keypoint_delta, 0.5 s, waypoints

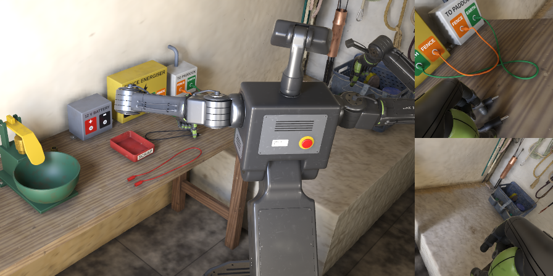R 621 860 1780, -17 99 3, 17 0 99, 15, tips 15 26 124, 15 69 125, 6 43 74, -10 40 66, -21 39 60. L 30 1166 1817, 21 98 6, 30 -1 -95, 14, tips 15 -27 124, 15 -67 126, 6 -44 74, -10 -40 66, -21 -39 60. Base. Camera 1181, 4 55 84, 100 -8 0

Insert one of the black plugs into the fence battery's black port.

R500500500500500505499500496t500500500i500500500m500500500r500500500l501500500 L504501497495500512503500487t500489500i501512500m500500500r500500500l500500500 B500500500
